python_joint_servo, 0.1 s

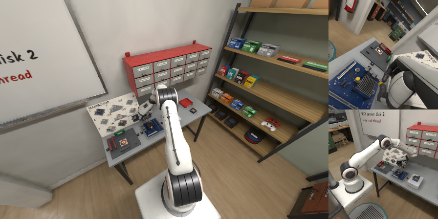R joints 21 58 69 -116 -83 70, 694 -97 78, 10 3 -99, -2 100 3, 0, tips 24 52 155, 26 80 157, 9 64 89, -15 61 79, -31 59 72. Torso joints 578. Base. Camera 13 113 881, 61 -37 -70, -52 -85 0
arm.servo_j([0.360, 1.017, 1.198, -2.020, -1.444, 1.218])
arm.gripper.move(0.000)
arm.move_thumb(0.024, 0.052, 0.155)
arm.move_index(0.026, 0.080, 0.157)
arm.move_middle(0.009, 0.064, 0.089)
arm.move_ring(-0.015, 0.061, 0.079)
arm.move_little(-0.031, 0.059, 0.072)
torso.move(0.578)
base.move(0.000, 0.000, 0.000)

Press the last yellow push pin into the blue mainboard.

arm.servo_j([0.372, 1.079, 1.133, -2.028, -1.446, 1.213])
arm.move_thumb(0.025, 0.058, 0.152)
arm.move_index(0.027, 0.074, 0.154)
arm.move_middle(0.009, 0.064, 0.090)
arm.move_ring(-0.015, 0.062, 0.079)
